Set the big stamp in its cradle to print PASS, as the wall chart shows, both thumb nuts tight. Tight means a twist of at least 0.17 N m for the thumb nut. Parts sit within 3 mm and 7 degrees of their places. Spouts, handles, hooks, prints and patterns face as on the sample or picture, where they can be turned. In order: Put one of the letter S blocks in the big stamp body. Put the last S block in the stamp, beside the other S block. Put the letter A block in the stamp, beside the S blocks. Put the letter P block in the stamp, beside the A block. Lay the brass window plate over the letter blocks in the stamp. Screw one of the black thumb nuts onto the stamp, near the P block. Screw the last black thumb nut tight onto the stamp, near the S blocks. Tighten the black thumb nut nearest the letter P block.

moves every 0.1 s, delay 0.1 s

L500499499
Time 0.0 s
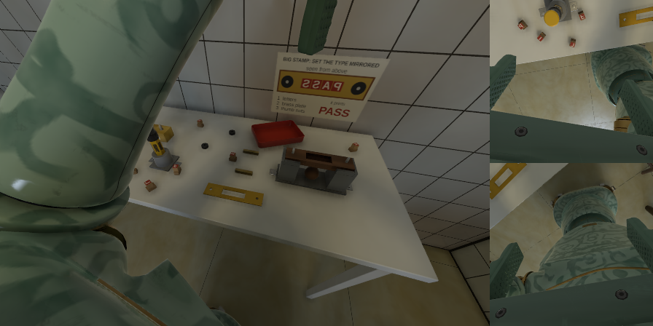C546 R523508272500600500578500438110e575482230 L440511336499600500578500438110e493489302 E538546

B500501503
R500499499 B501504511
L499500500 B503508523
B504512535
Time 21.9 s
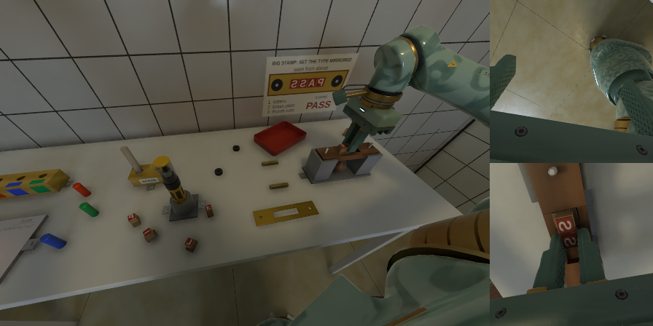C545 R573577338500600501483499599015e625541291 L380511210500600499586500552110e430489249 E469545

hold
R500501500500500500521
hold
hold
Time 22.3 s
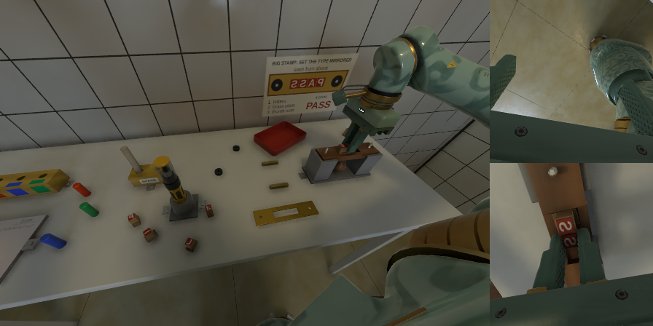C545 R573577338500600500483500599036e625541291 L380511210500600499586500552110e430490249 E469545

hold
R500497499
R501489499
R504481502500502500500
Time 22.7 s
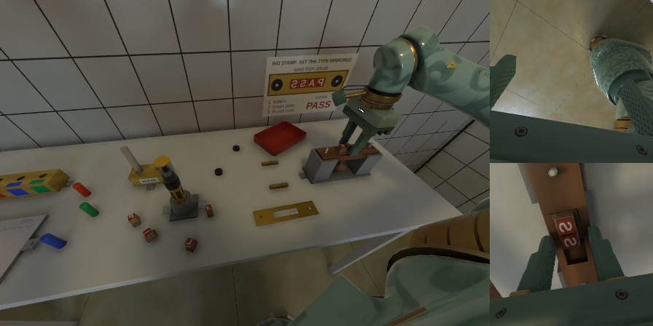C545 R573575338500600501483499599036e625540292 L380511210500600499586500552110e430489248 E469545

R519481512500511500500e500501502
R534486524500521500500
R541495536499529500500
R541505545499533500500
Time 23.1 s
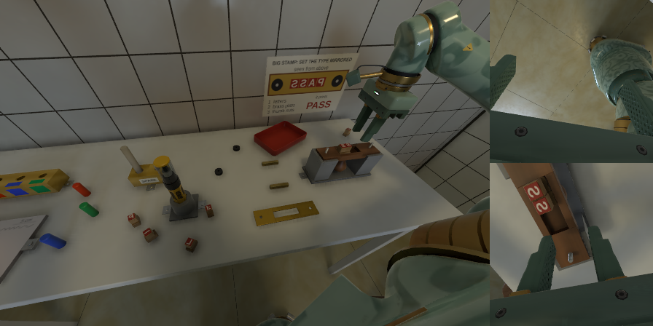C545 R585569348499600500511500599036e625540293 L380511210500600500586500552110e430489248 E469545

R534515552500534500500
R528522555500535499500
R525526556500534499500
R523526555501533499500
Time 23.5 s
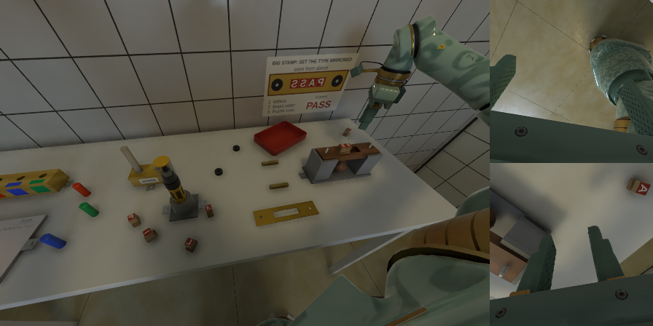C545 R598578370499600499557502582036e618538303 L380511210500600500586500552110e431489248 E469545

R521524550501530499500
R517523541501524499500
R510522525501514499500
R504519510502506499500
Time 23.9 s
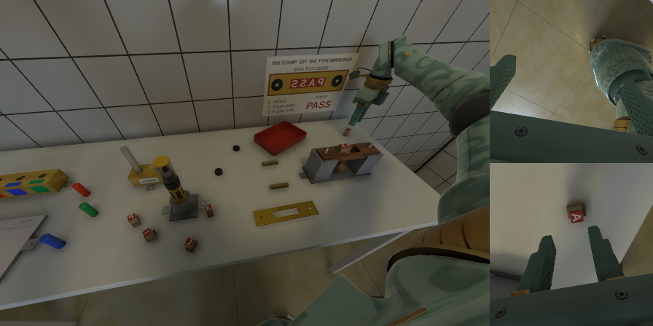C545 R605588387500600499582501558036e606539316 L380511210500600499586500552110e431489248 E469545

R501511502
R501503500501500500500
R500500500
hold
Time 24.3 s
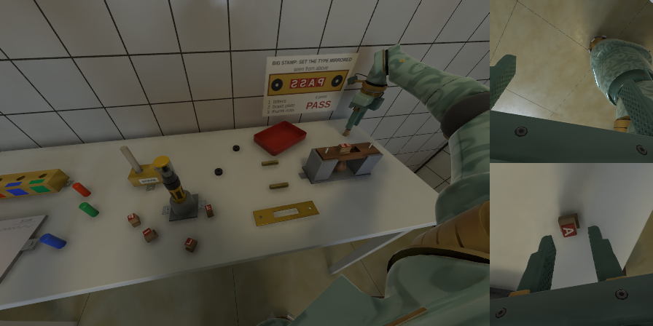C545 R605591388500600500582500557036e606540316 L380511210500600499586500552110e431489248 E469545

hold
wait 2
R499500499
hold
R500499499
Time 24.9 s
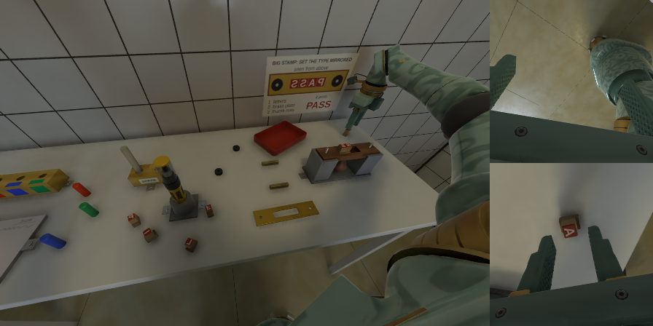C545 R605591388500600500582500557036e606540315 L380511210500600499586500552110e431489248 E469545

hold
hold
R501506499
R501513498
R501516498500501500500
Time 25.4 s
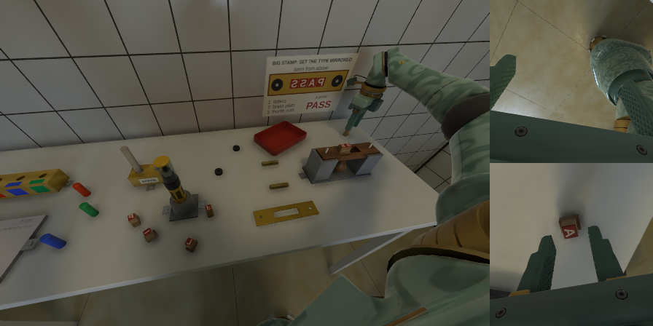C545 R605594387500600500582500557036e607541315 L380511210500600499586500552110e431489248 E469545

R500514499500501500464e501500499
R500508499
hold
hold
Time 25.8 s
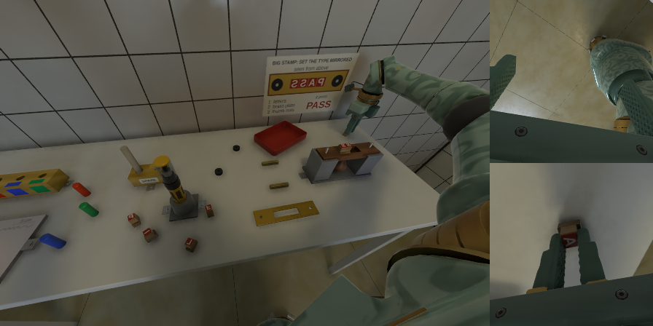C545 R605597387500600500583500556015e607540315 L380511210500600499586500552110e431489248 E469545

R501499499
R501492499
R500482499
R498469498500498500500
R497461493500495500500
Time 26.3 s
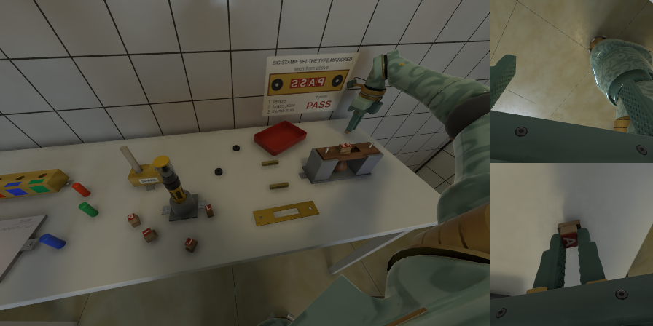C545 R605590387500600500582500557015e607538314 L380511210500600499586500552110e431489248 E469545

R490463480500487500500
R482469467500478500500
R476476456500471499500
R472482450499467500500
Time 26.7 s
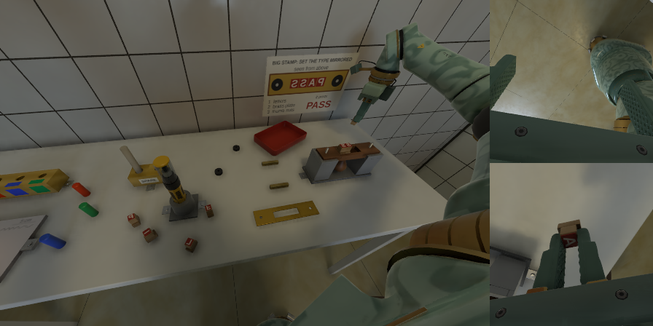C545 R598577375501600501562499578015e616537306 L380511210500600499586500552110e431489248 E469545

R471484448499465500500
R471484448499465500500
R472484448499465500500
R472486450498466500500
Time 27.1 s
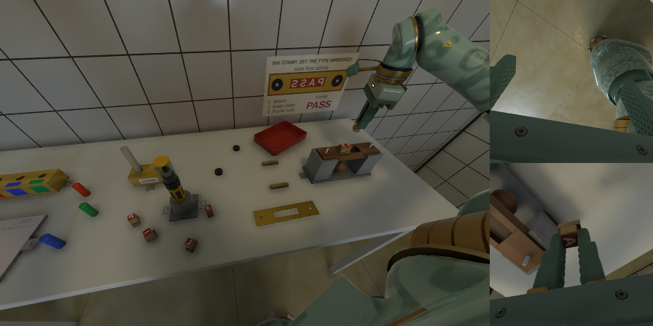C545 R586570353501600501516498599015e623540295 L380511210500600499586500552110e431489248 E469545

R476491457498471500500
R482498466499478501500
R490506480499487501500
R496512493
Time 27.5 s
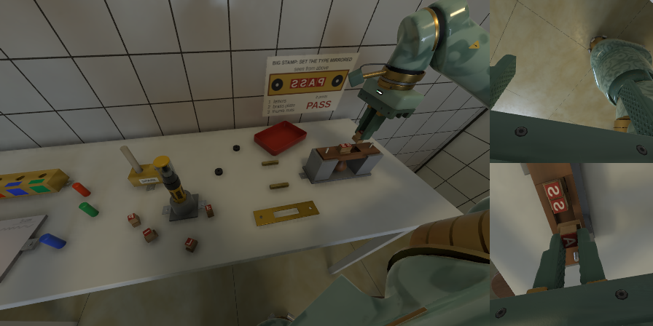C545 R578568339500600501484499599015e625540291 L380511210500600499586500552110e431489248 E469545

R499514499
R500511500
hold
hold
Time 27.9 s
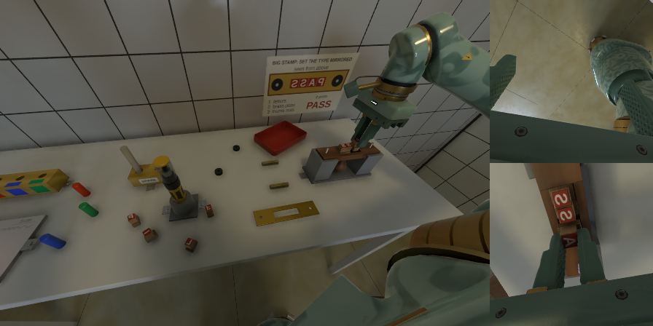C545 R578573339500600500483500599015e626541290 L380511210500600499586500552110e431489248 E469545

hold
R499502500
R497505500500501501500
R498506500
R499506500
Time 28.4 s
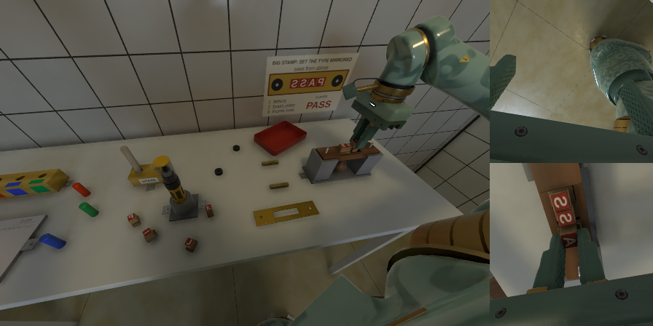C545 R577574339499600500484500599015e626542290 L380511210500600499586500552110e431489248 E469545

R499506499
R499505499
hold
hold
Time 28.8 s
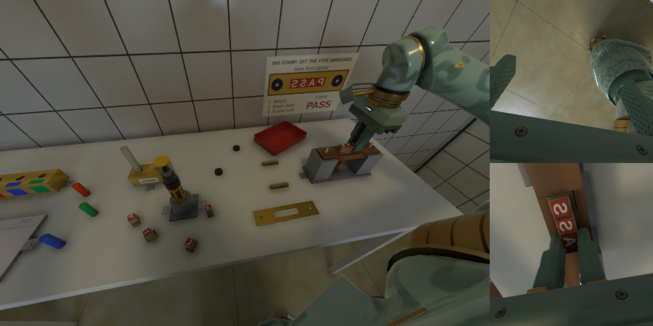C545 R577576339499600500484500599015e626542290 L380511210500600500586500552110e431489248 E469545

hold
R500502500500500500521
hold
hold
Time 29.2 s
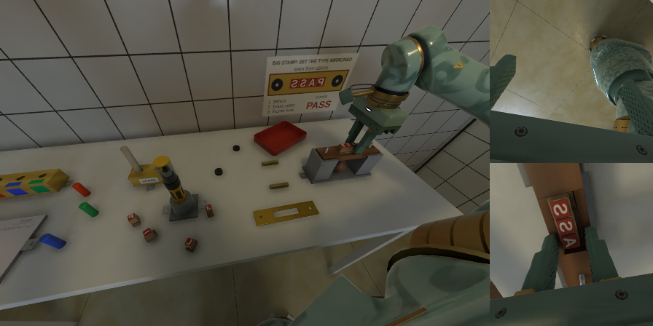C545 R577577339499600500484500599036e626542289 L380511210500600499586500552110e431489248 E469545

R500499499
R500496499
R500491499
R500489500
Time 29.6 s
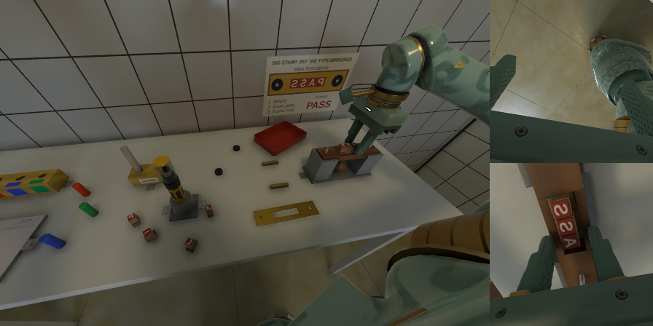C545 R577575339499600500484500599036e626542290 L380511210500600499586500552110e431489248 E469545

R500488500
R500491499
hold
hold
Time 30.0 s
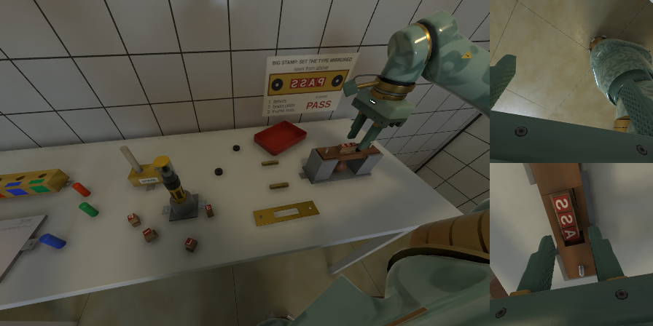C545 R577572338499600500484500599036e626541290 L380511210500600499586500552110e431489248 E469545

hold
R500497500 L500498499
R501492499e502488497 L501493498e501494498
R501486499e503476495 L502486497e502488496
R501480498501500501500e503471495 L502479496501500501500e503482494
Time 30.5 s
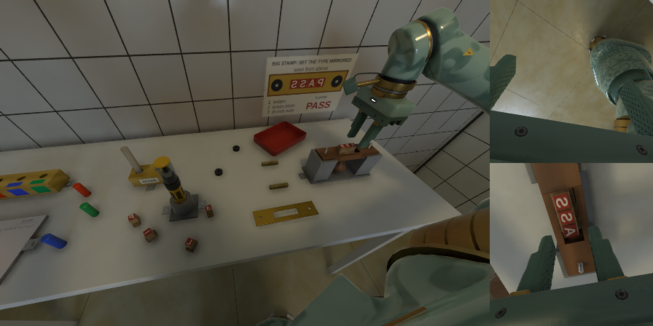C545 R576571340499600500484500599036e625539291 L379510211500600500586500552110e430489248 E469545

R500475499e502470497 L501475498e504478492
R501472499e501469498 L500473499e505476490
R500475499e501474500 L500476499e504478491
R500479500e500478500 L500479499e503480493
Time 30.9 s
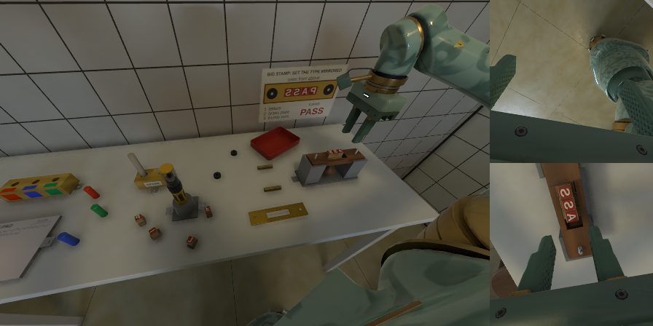C545 R574570344498600501484499599036e623536295 L377509215499600500585501552110e430489249 E469545

R500479500e500477500 L500479500e503481494
R500481499e501478499 L500481500e502482495
R500479500e500479500 L500479500e503480494
R500479500e500479500 L500479500e503480494
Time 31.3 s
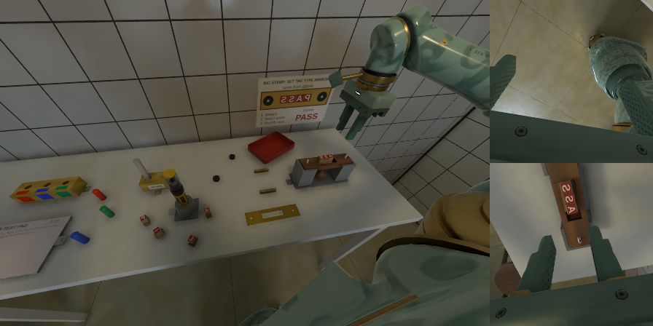C545 R571571348498600501484499599036e621536299 L374510219499600500586501552110e428490251 E469545

R500479500e500480501 L500479500e503480493
R500481500e499482501 L499482500e502482495
R500481500e499482501 L499481500e501482495
R500480500500500500500e499481501 L500480500e502481495
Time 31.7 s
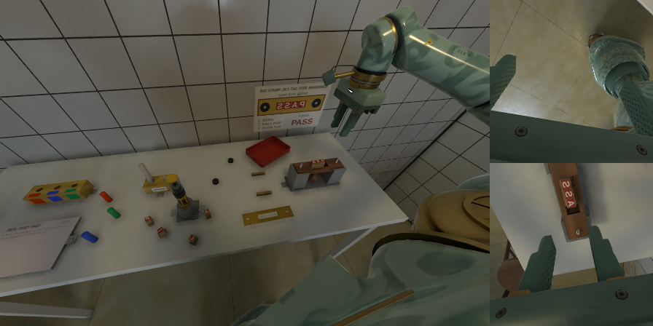C545 R569571352498600501484499599036e619537302 L372510223499600500586501552110e427491252 E469545

R500482500e499482501 L500481500e502482496
R500486500499500500500e499482500 L499485501499500499500e501485498
R499492500e499488500 L499492501
L499498501
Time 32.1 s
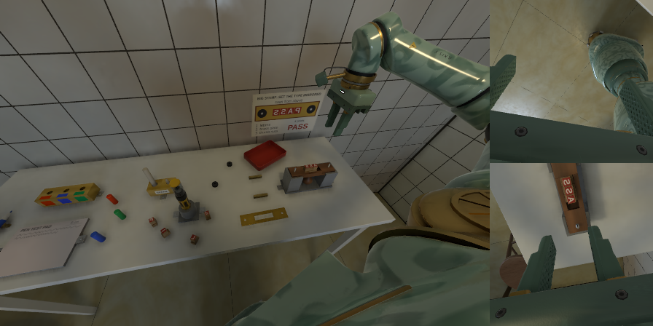C545 R567574355499600500484500599036e616538306 L370513227500600499586500552110e426493254 E469545

hold
hold
hold
hold
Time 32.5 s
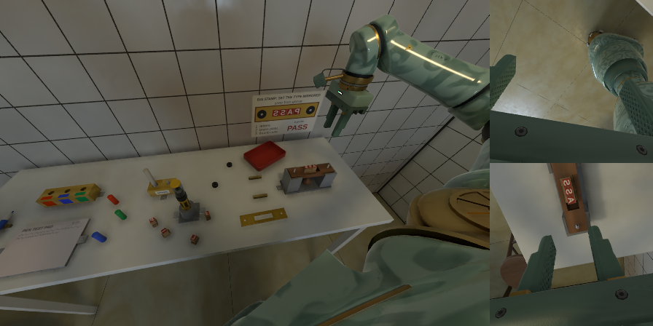C545 R566574355499600500484500599036e616538306 L370513227500600499586500552110e426493254 E469545

B501501500
B503502499
B506505497
B509509495
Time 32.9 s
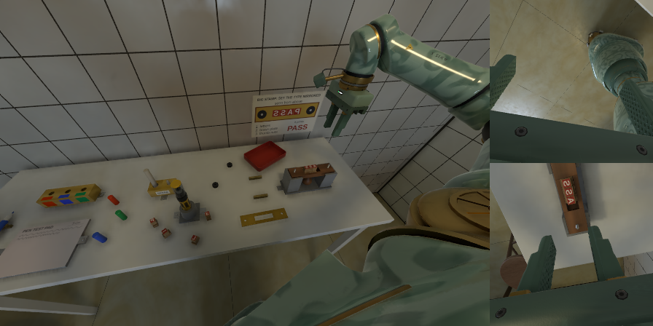C545 R566574355498600500484500599036e616538306 L370513227500600499586500552110e425493254 E469545

B512512493
B515514492
B518516491
B521519489
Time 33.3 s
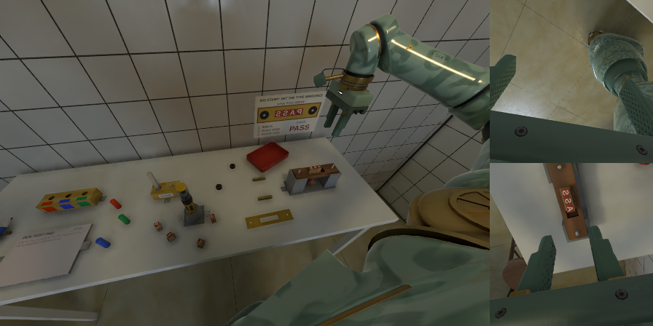C545 R566574355499600500484500599036e616538306 L370513227500600499586500552110e425493254 E469545

B523521488
B525523487
B527524486
B528525485
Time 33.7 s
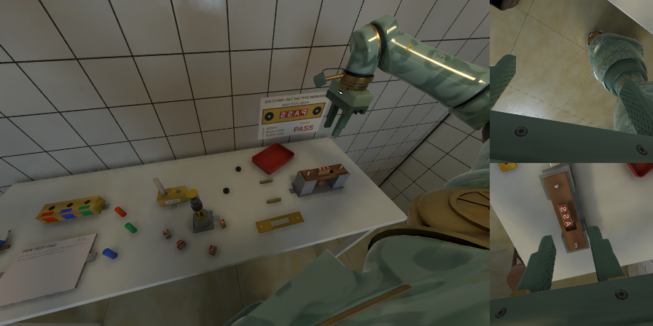C545 R566574355499600500484500599036e616538306 L370513227500600499586500552110e426493254 E469545

B529526485
B530526485
B530527485
R500500500 B529526485
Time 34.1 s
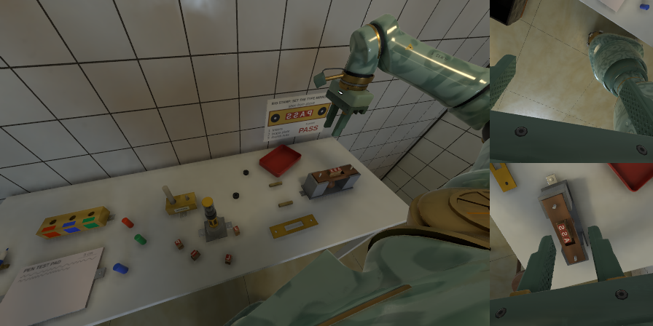C545 R567574355499600500484500599036e616538306 L370513227500600499586500552110e426493254 E469545

B528526485
B527525486
B526523487
B524521488
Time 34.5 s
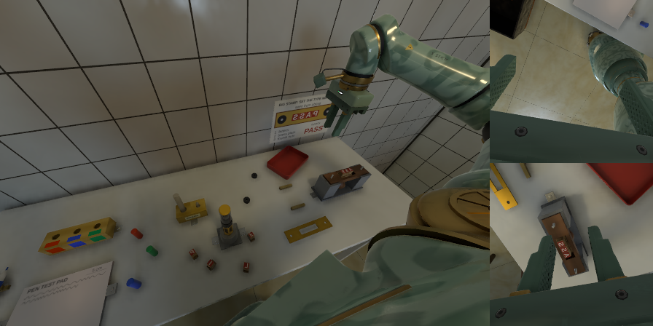C545 R567574355499600500484500599036e616538306 L370513227500600499586500552110e426493254 E469545

B522520488
B519518490
B517515491
B514512493
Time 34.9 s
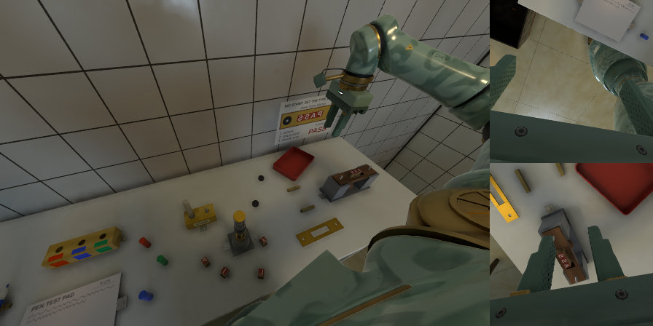C545 R567574355499600500484500599036e617538306 L370513227500600499586500552110e426493254 E469545

B511510494
B507507496
B504504498
hold
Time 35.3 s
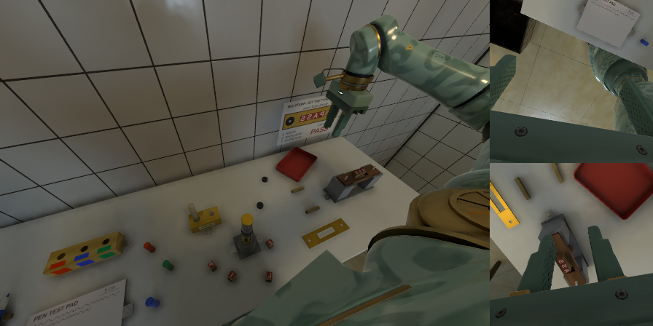C545 R567574355499600500484500599036e617538306 L370513227500600499586500552110e426493254 E469545

hold
hold
hold
hold
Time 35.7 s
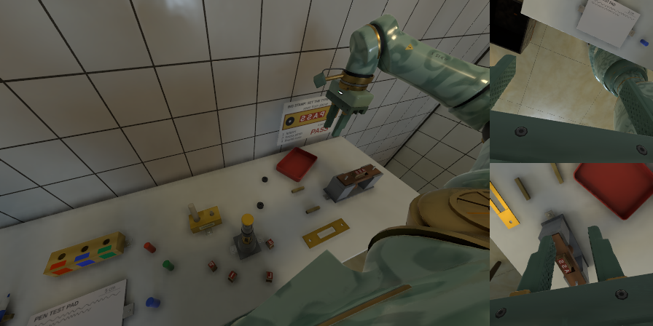C545 R567574355499600500484500599036e616538306 L370513227500600499586500552110e426493254 E469545

R500498499 L500498499
R501493499e500495499 L501493499e501494498
R501487499e500489499 L501487498e502487497
R501481499e500484499 L501481498e503481495
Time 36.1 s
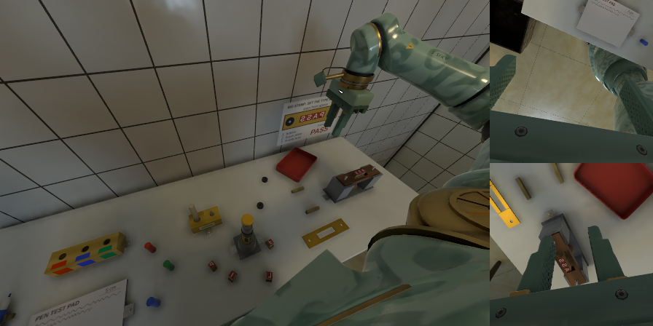C545 R566573356499600500484500599036e616539306 L369512227500600499586500552110e426493254 E469545

R500476499e499483501 L501476498e503477493
R500472499e498484502 L500473499e503475491
R500476500e498485501 L500476499e502477493
R499479500e499484500 L500479499e502479495
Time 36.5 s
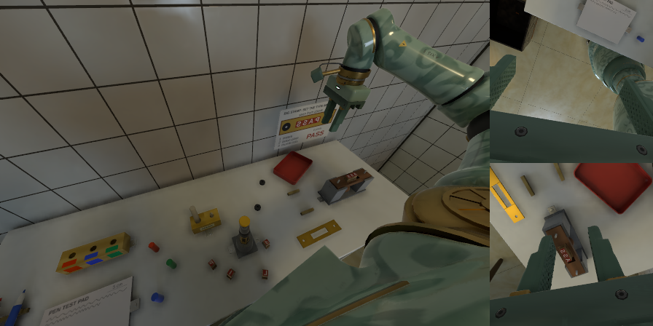C545 R564572359498600500484500599036e613541310 L368511230500600499586500552110e425492253 E469545

R500479500e499483500 L500480500e502480496
R500479500e499483500 L500479500e501480496
R500478499e499482500 L500478500e501479495
R500479500e499482499 L500479500e501480496
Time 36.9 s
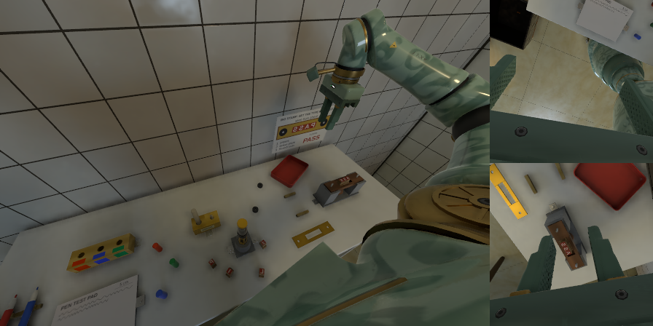C545 R563572361499600500484500599036e611542313 L366511232500600499586500552110e424492254 E469545

R500480500e499482500 L500480500e501480496
R500481500e499482499 L499481500e501481497
R500480500e499482499 L499480500e501481497
R499479500e499481500 L500479500e501480497
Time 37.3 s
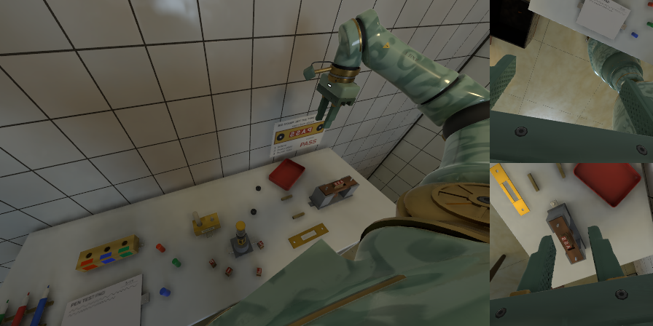C545 R561573364499600500484500599036e609543315 L364511235500600499586500552110e423492255 E469545

R499481500e499481499 L500481500e501481498
R500485500e501481498 L500486500e500485501
R500491500e501488498 L499492500e500491501
R500497500 L499497501
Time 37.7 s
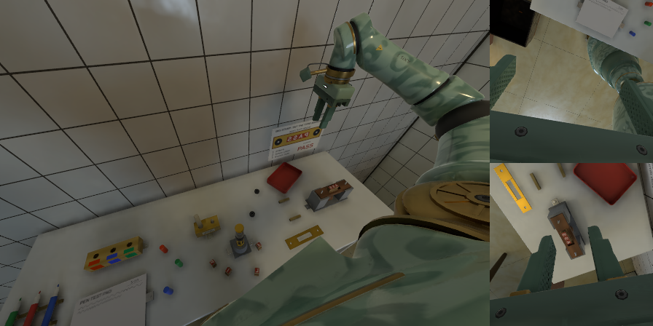C545 R560574366499600500484500599036e608544317 L363513237500600499586500552110e422494256 E469545

hold
hold
hold
hold
